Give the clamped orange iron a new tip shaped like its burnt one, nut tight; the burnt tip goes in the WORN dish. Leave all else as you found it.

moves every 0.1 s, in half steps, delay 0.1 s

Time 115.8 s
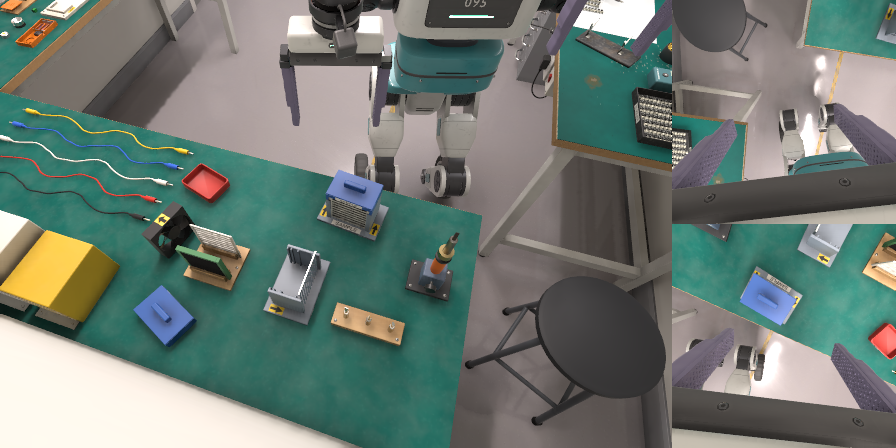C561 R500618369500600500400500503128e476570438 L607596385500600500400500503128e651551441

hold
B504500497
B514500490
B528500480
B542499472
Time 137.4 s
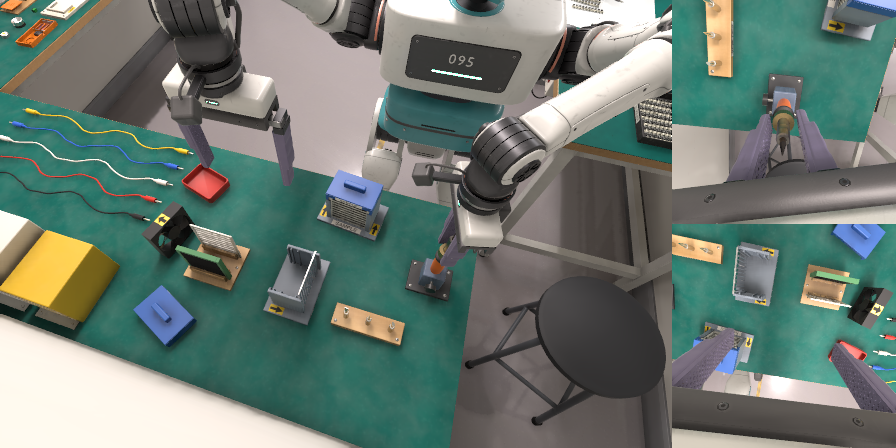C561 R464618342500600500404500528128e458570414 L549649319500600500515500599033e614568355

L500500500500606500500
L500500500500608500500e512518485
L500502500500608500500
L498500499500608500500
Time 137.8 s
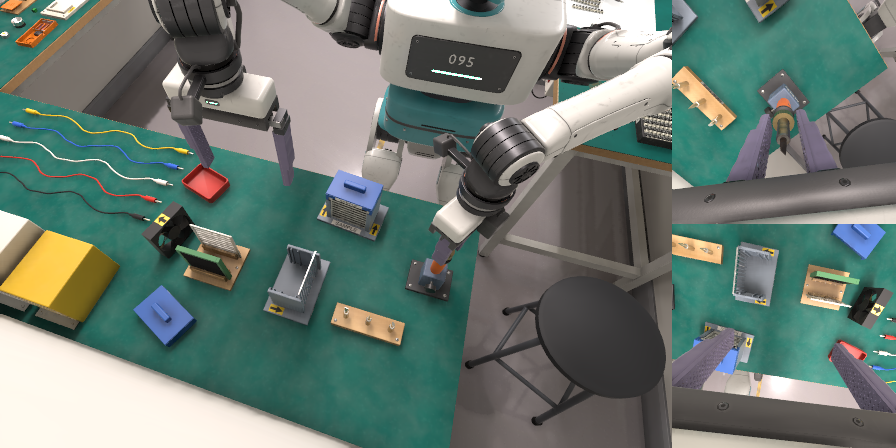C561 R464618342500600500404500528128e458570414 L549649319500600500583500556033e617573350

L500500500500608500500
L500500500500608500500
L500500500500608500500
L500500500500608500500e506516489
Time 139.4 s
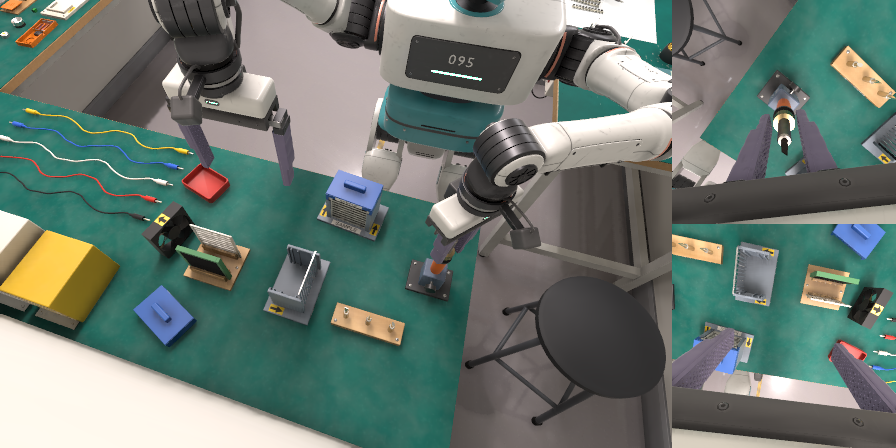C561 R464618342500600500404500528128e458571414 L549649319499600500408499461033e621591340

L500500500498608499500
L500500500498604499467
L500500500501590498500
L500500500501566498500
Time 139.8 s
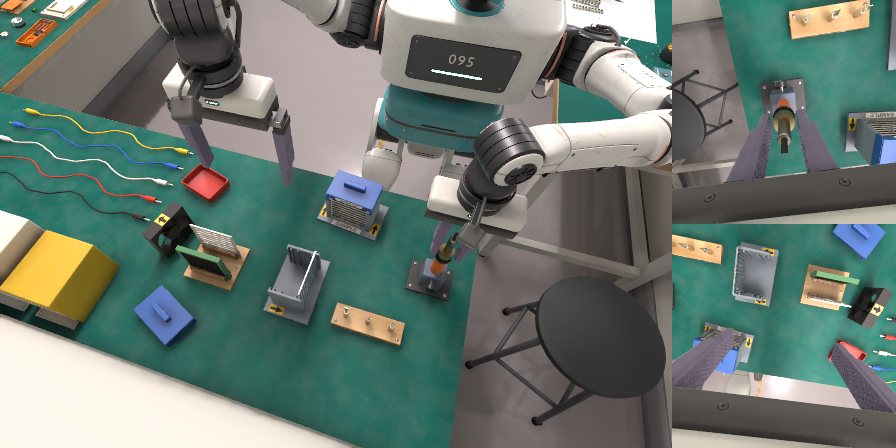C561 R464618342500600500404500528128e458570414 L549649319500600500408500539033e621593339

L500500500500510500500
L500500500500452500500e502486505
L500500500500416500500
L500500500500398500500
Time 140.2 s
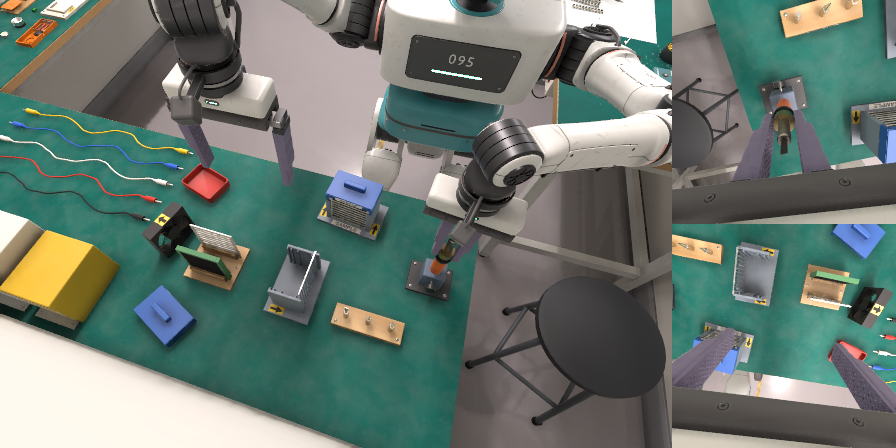C561 R464618342500600500404500528128e458570414 L549649319500600500405500533026e620593339

L500500500500394500500
L500500500500392500500
L500500500500392500500
L500500500500392500500
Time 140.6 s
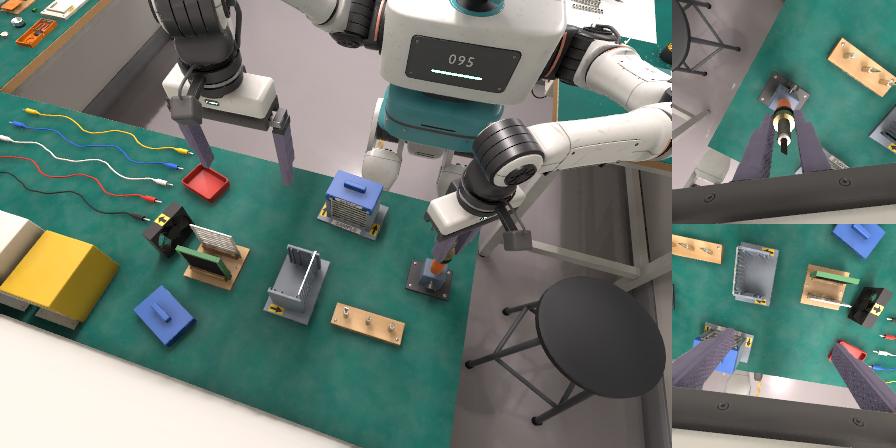C561 R464618342500600500404500528128e458570414 L549649319500600500412500453026e620591340

L500500500500392500500e501480509
L500500500500392500500
L500500500500392500500
L500500500500392500500
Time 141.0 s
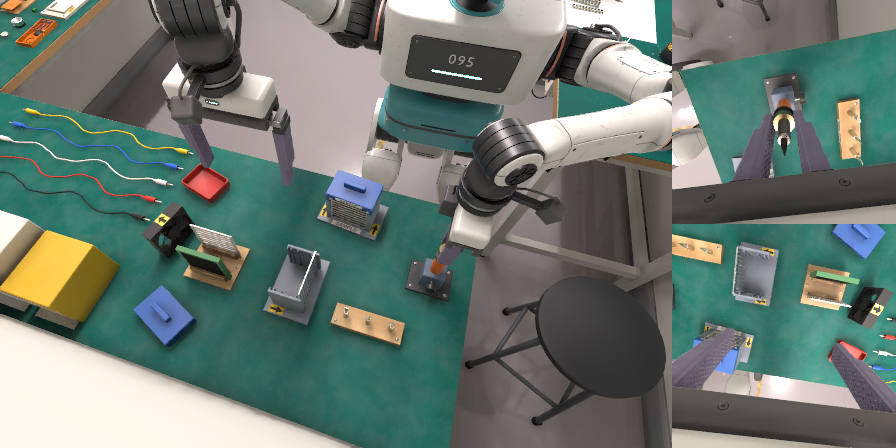C561 R464618342500600500404500528128e458570414 L549649319500600500475500403026e620587342

L500500500500390500500
L500500500500390500500e498476512
L500500500500392500500
L500500500500392500500
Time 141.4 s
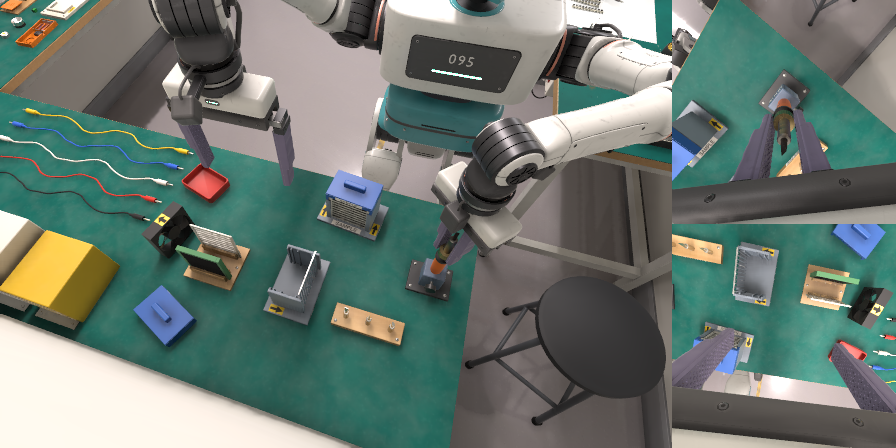C561 R464618342500600500404500528128e458570414 L549649319500600500556500417026e620583344

L500500500500392500500
L500500500500392500500
L500500500500392500500e493476514
L500500500500392500500
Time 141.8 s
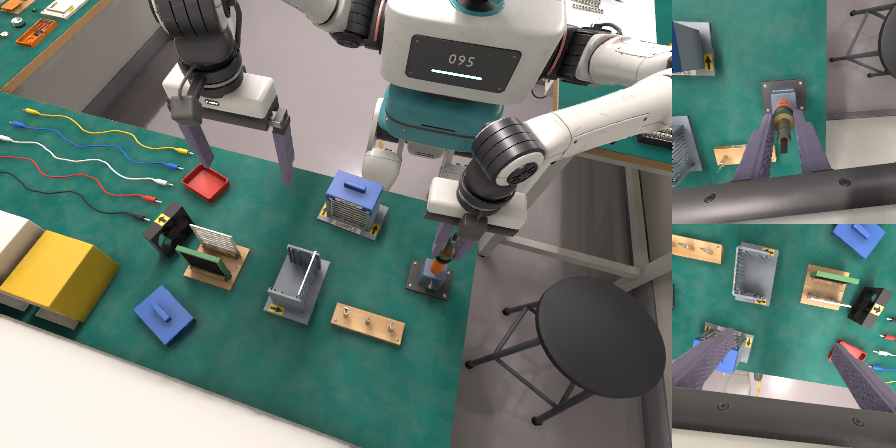C561 R464618342500600500404500528128e458570414 L549649319500600500599500485026e619579346

L500500500500392500500
L500500500500392500500
L500500500500392500500
L500500500500392500500e488476523
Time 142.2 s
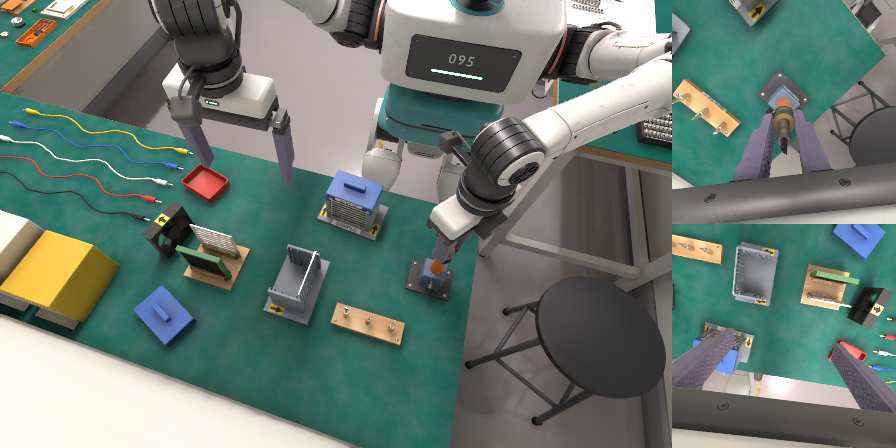C561 R464618342500600500404500528128e458570414 L549649319500600500577500563026e617574349

L500500500500392500500
L500500500500394500510
L500500500500408500507
L500500500500428500500
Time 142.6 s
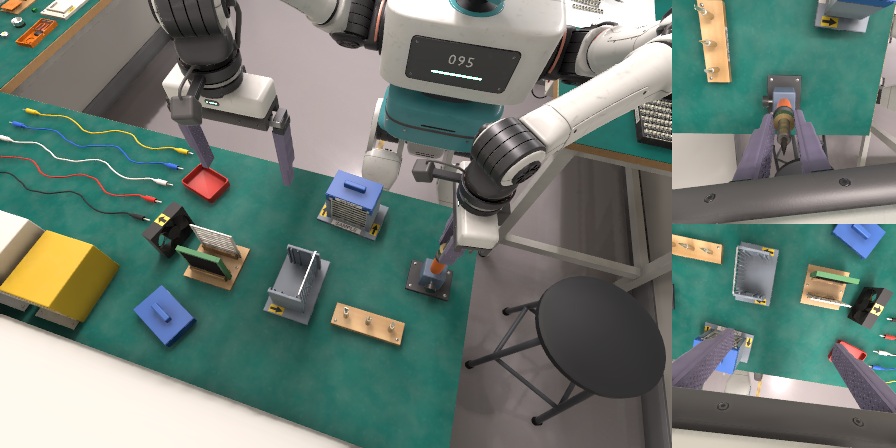C561 R464618342500600500404500528128e458571414 L549649319500600500507500600026e614569354

L500500500500458500500
hold
hold
hold
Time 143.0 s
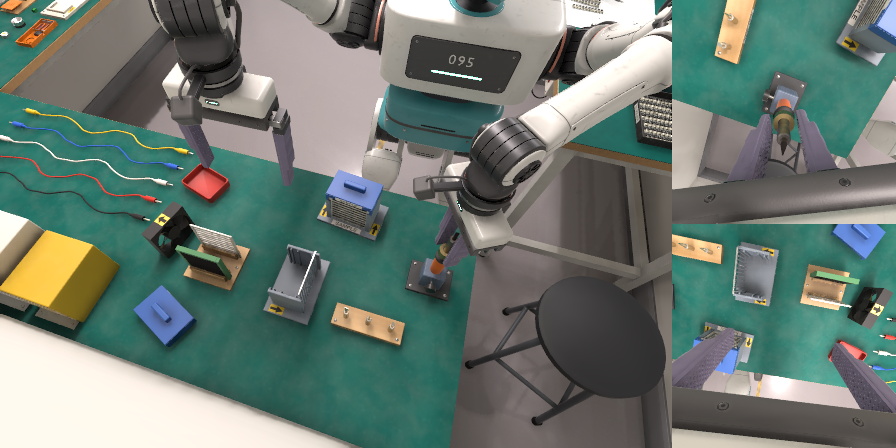C561 R464618342500600500404500528128e458571414 L549649319500600500481500598033e613567356

hold
R514502503497498501460 L500500500500530500500
R532506505493494502460 L500500500500564500500
R552508508490490503460 L500500500500588500500
R566512511489488502460 L500500500500600500500
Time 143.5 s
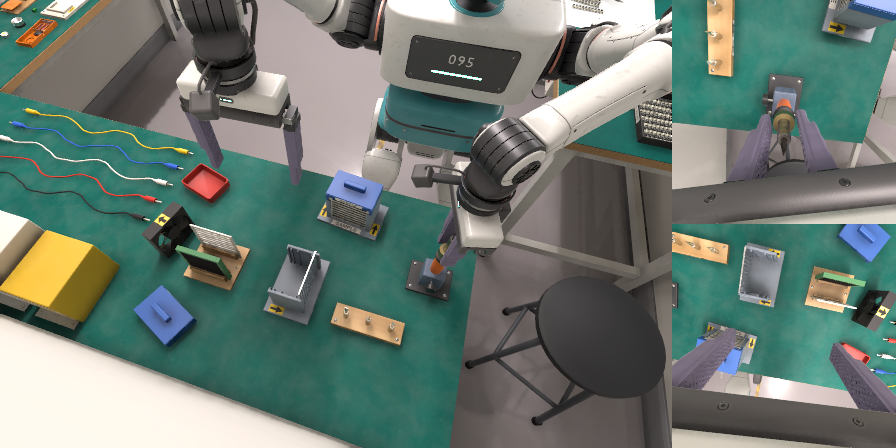C561 R469619343499600496403500525113e457570416 L549649319500600500514500599033e614569354

R574512511487488502460e494488528 L500500500500606500500
R576512512485486501472e498488525 L500500500500608500500
R578512513485486501500e499490521 L500500500500608500500
R578512513485486501500e503492516 L500502500500608500500
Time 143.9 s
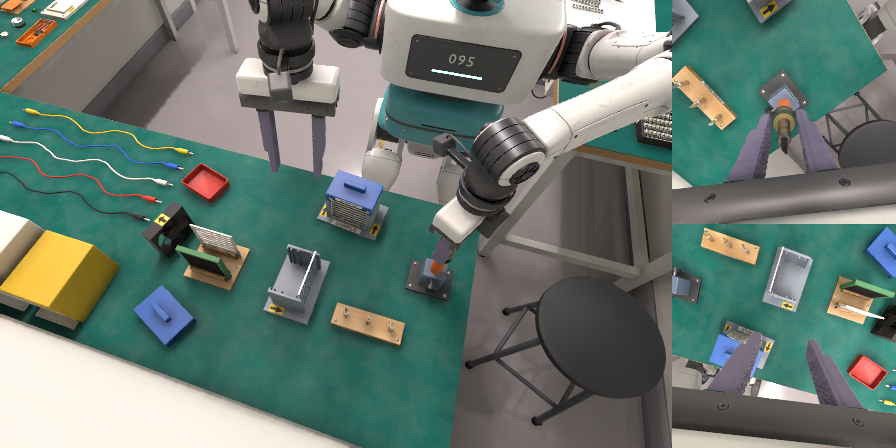C561 R486622345498599485401500515060e456568422 L549649319500600500582500557033e617573350

R578512513485486501500e505490510 L501500498499608502500
R581512512485486499500e508490507 L501500498499608502500
R581512512485486499500e511488504 L500500500498608499500
R578510513485486499500e512488502 L500500500498608499500
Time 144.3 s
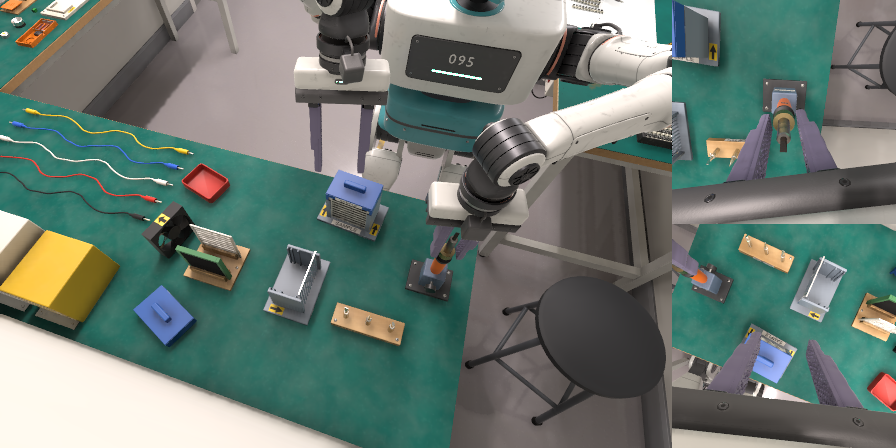C561 R504625348498596473400500504060e458565424 L549649319500600500597500478033e619578346

R580510514485486499500e515486499 L502500501500608500500
R581512512485484499500e520484498 L500502500500608500500
R579512511486484497500e522482497 L500502500500608500500
R580510514484486497500 L500500500500608500500
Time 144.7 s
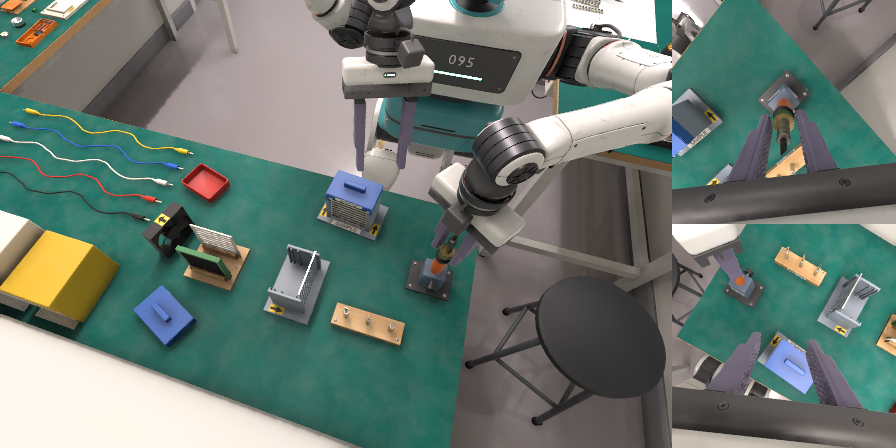C561 R522627351502593462400499493060e462562424 L549649319500600500549500413033e620583344

R580510514484486497500 L500498500500608500500e500512494
R574510511486486497500 L500500500500608500500
R556508509491490497500 L500500500500608500500
R538506505494494498500 L500502500500608500500
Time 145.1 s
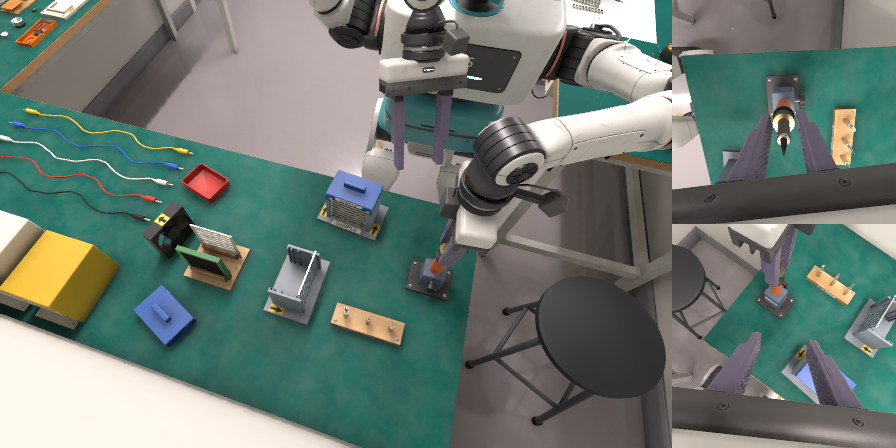C561 R538629354507588453401499483060e469557423 L549649319500600500468500405033e620586342

R520502503496496499500 L498500499500608500500
L499500502500608500500
L499500502500608500500e499508496
L500500500498608499500
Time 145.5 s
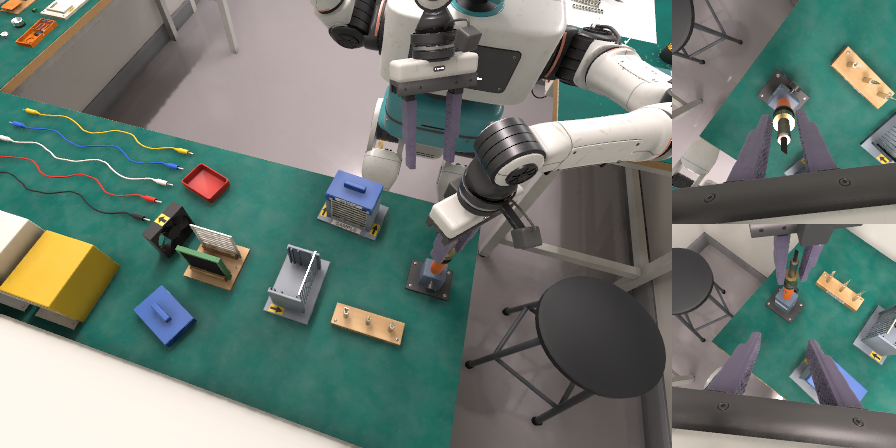C561 R542630354509586451402500481060e471556422 L549649319500600500408500460033e621591340

L500500500498608499500
L500502500500606500467
L500500500501592498500
L501500498500570500500
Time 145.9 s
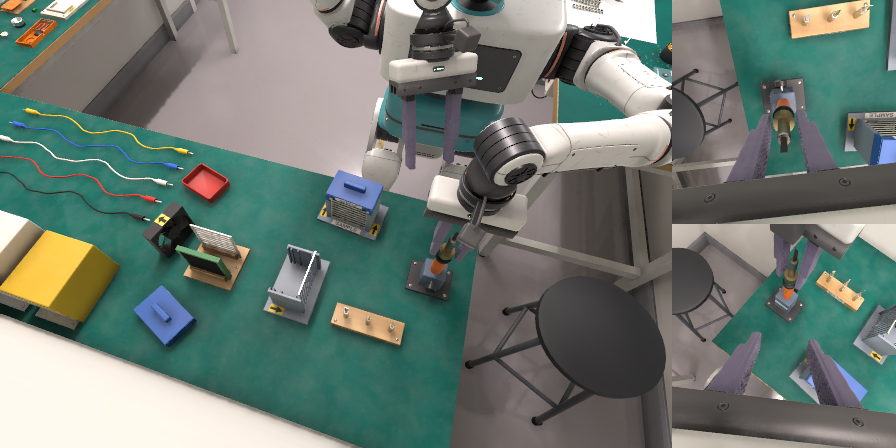C561 R542630354509587451402500481060e471556422 L549649319500600500408500538033e621593339

L500500500500526500500
L500500500500478500500
L500500500500434500500e501486504
L500500500500404500500
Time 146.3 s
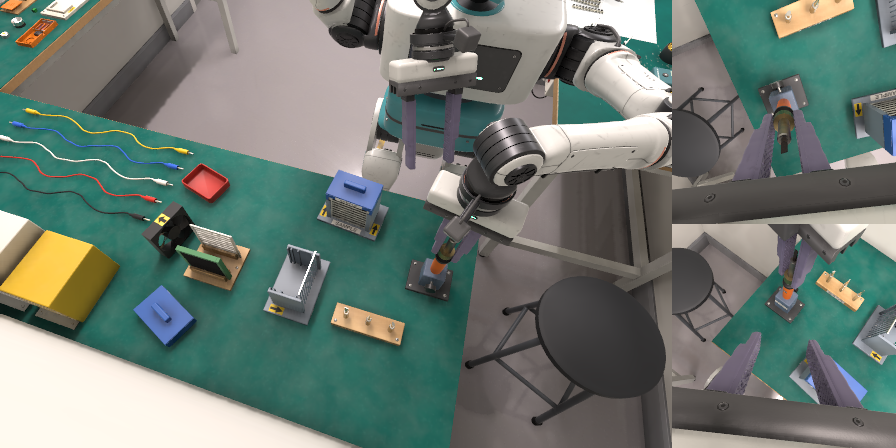C561 R542630354509587451402500481060e471556422 L549649319500600500410500544025e620594339

L500500500500394500500
L500500500500392500500
L500500500500392500500
L500500500500392500500e499482508
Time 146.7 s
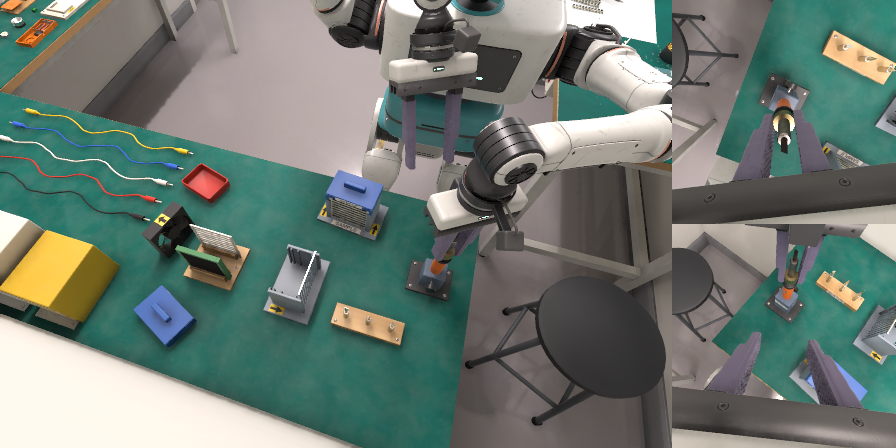C561 R542630354509587451402500481060e471556422 L549649319500600500406500465025e621591340

L500500500500392500500
L500500500500392500500
L500500500502392501500
L500500500502392501500e499480508
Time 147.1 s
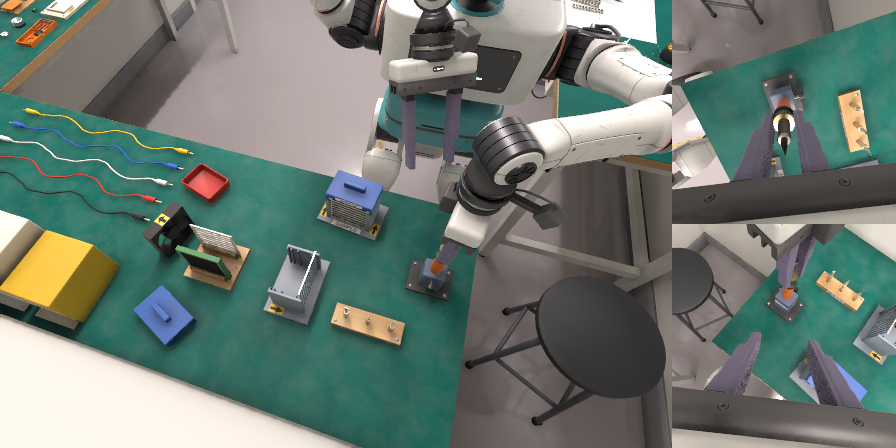C561 R542630354509587451402500481060e471556422 L549649319500600500463500407025e620588341

L500500500500392500500
L500500500500390500500
L500500500500390500500
L500500500500392500500
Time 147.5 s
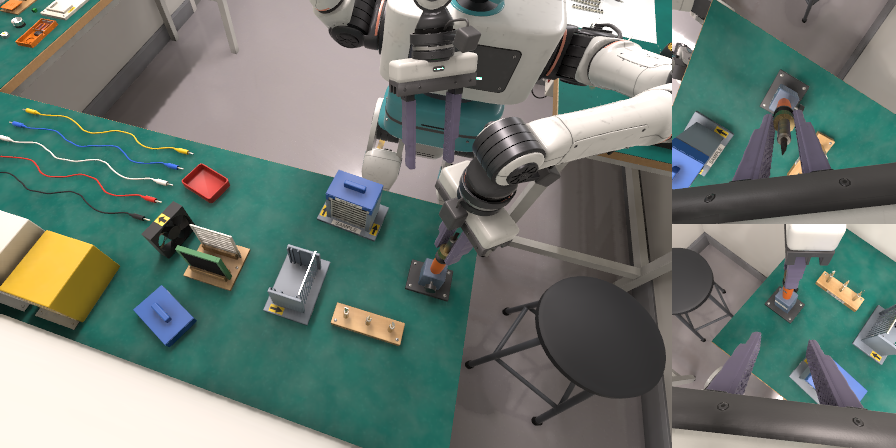C561 R542630354509587451402500481060e471556422 L549649319500600500545500410025e620584343

L500500500500392500500e495478513
L500500500500392500500
L500500500500392500500
L500500500500392500500
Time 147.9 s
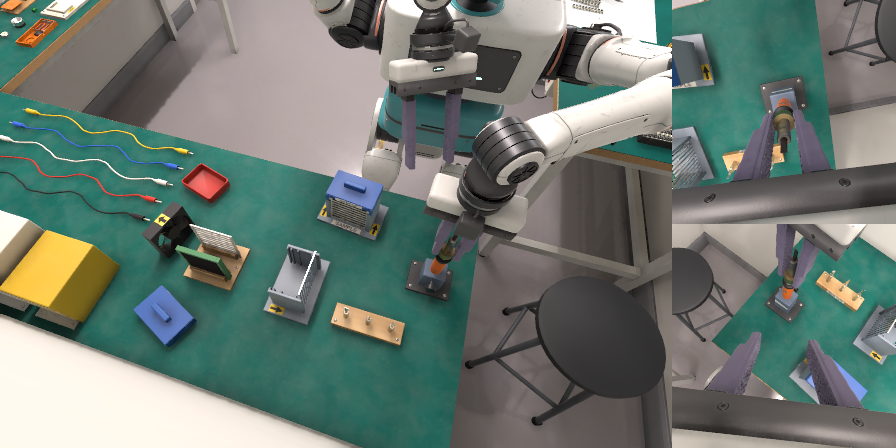C561 R542630354509587451402500481060e471556422 L549649319500600500596500473025e619579346

L500500500500392500500
L500500500500392500500e491474518
L500498500500392500500
L500498500500392500500
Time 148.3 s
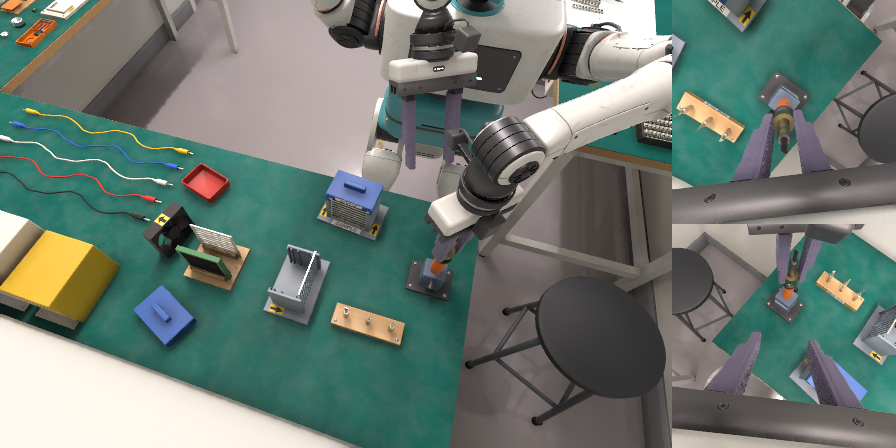C561 R542630354509587451402500481060e471556422 L549649319500600500585500553025e618575349

L500496500500392500500
L500496500500398500500
L500496500500422500500
L500498500500450500500
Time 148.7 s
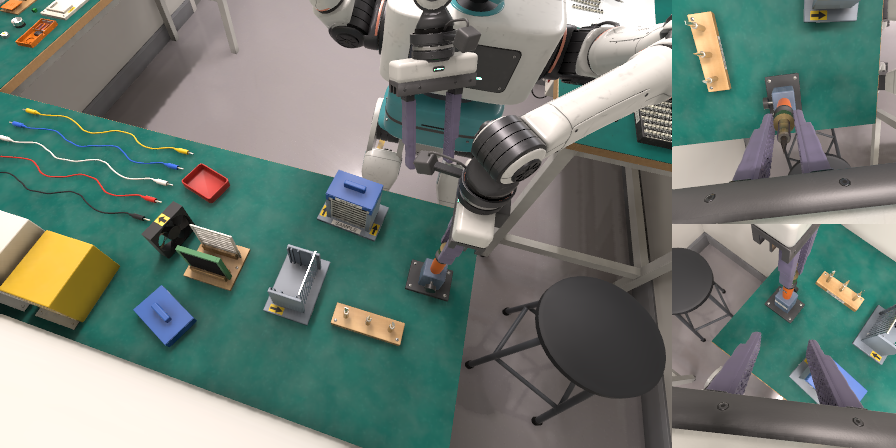C561 R542630354509587451402500481060e471556422 L549648319500600500523500597025e615570353

L500498500500476500500
hold
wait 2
L500502500500500500510
L500506500500500500508
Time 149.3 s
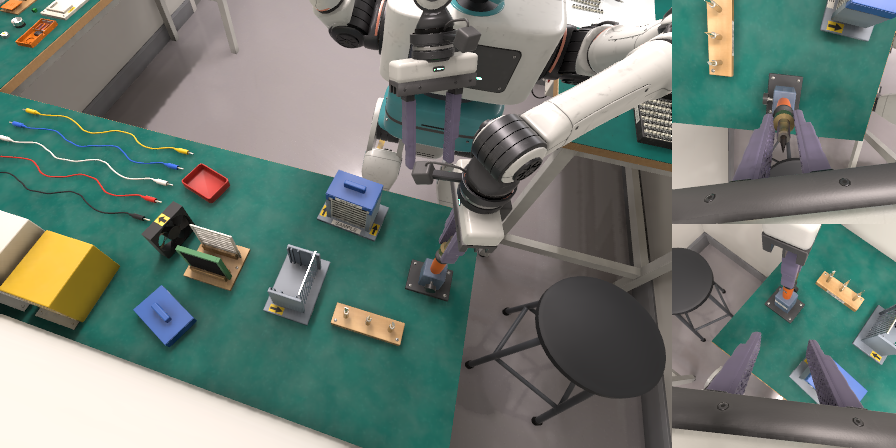C561 R542630354509587451402500481060e471556422 L549648319500600500507500600025e614569354

hold
L500500500
L500492500
L500484500
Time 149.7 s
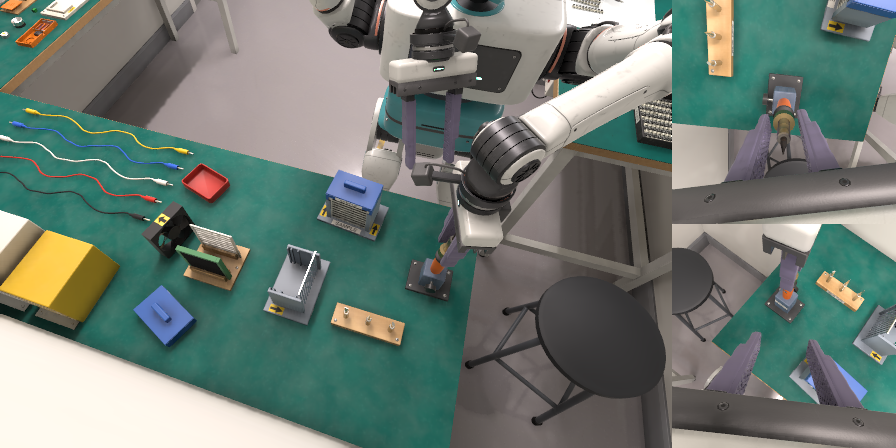C561 R542630354509587451402500481060e471556422 L549648319500600500507500600033e614569354

L500482500
L500482500
hold
L500496500
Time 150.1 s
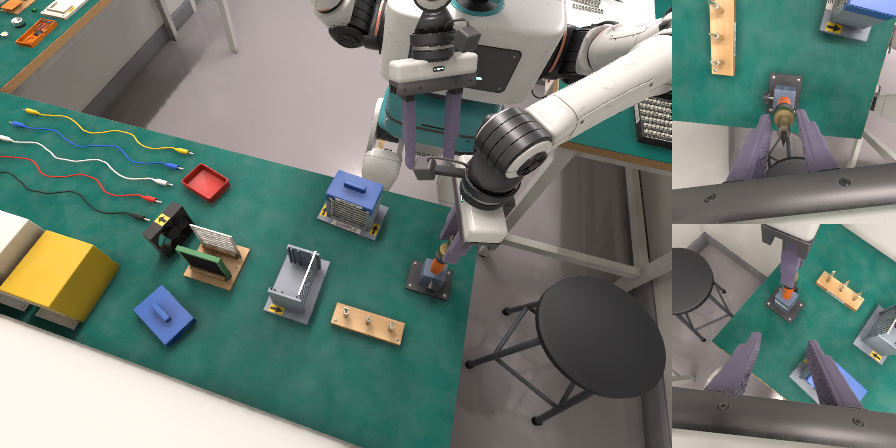C561 R542630354509587451402500481060e471556422 L549645319500600500507500600033e614568355

L500500500500500500467
hold
hold
hold
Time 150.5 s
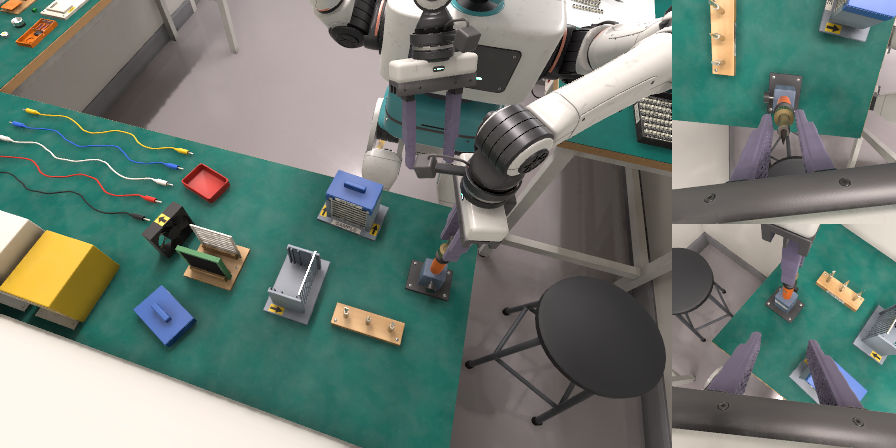C561 R542630354509587451402500481060e471556422 L549644319500600500507500600018e614568355

hold
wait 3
L500486500
L500470500
L500460500
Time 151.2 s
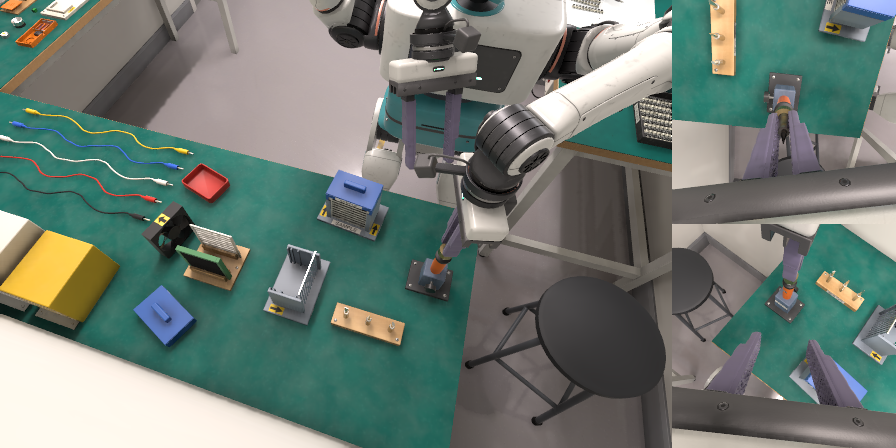C561 R542630354509587451402500481060e471556422 L549643319500600500507500600013e615567355

L500458500
L500460500
L500466500
L500482500
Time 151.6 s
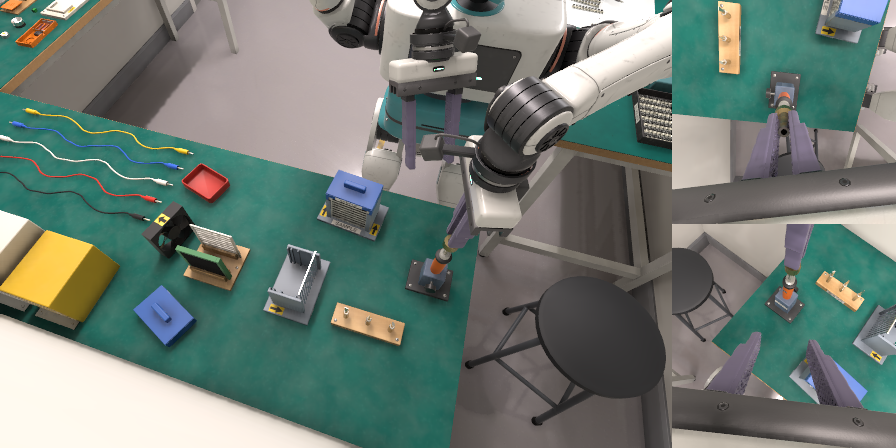C561 R542630354509587451402500481060e471556422 L549634319500600500507500600013e614566357

hold
L500500500
hold
L500498500
L500488500
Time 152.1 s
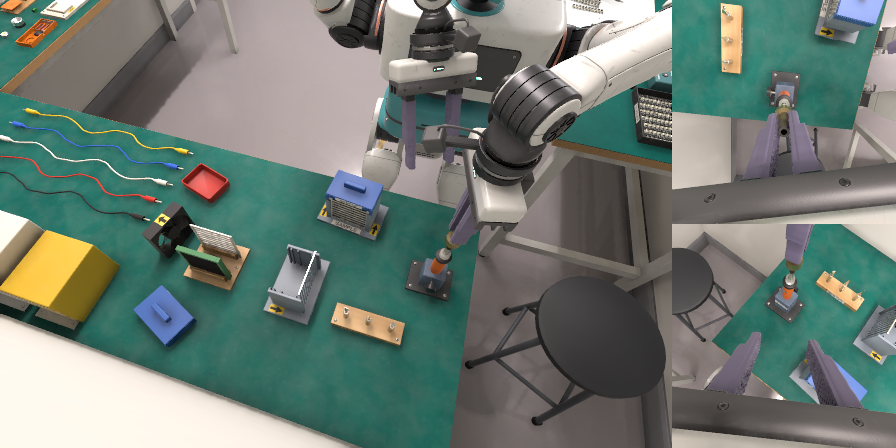C561 R542630354509587451402500481060e471556422 L549632319500600500507500600013e614565357

L500472500
L500450500
R501500498500500500464 L503434499
R503496484 L523436489
